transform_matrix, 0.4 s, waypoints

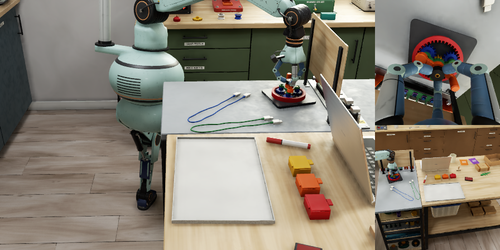R -197 -662 941, 0 -1 -100, 90 44 0, 22, tips 0 -19 132, 17 9 132, -16 10 132. Base. Camera -1771 -955 1621, 80 36 -48, 41 -91 0
matrix: -0.435 0.900 -0.002 -0.197 0.900 0.435 -0.005 -0.662 -0.004 -0.004 -1.000 0.941; gripper: 0.022; thumb: 0.000 -0.019 0.132; index: 0.017 0.009 0.132; middle: -0.016 0.010 0.132
base: 0.000 0.000 0.000

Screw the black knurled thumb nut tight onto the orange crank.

matrix: 0.397 0.918 -0.006 -0.198 0.918 -0.397 0.000 -0.662 -0.003 -0.006 -1.000 0.941; gripper: 0.007; thumb: 0.000 -0.015 0.130; index: 0.008 0.006 0.127; middle: -0.008 0.004 0.127
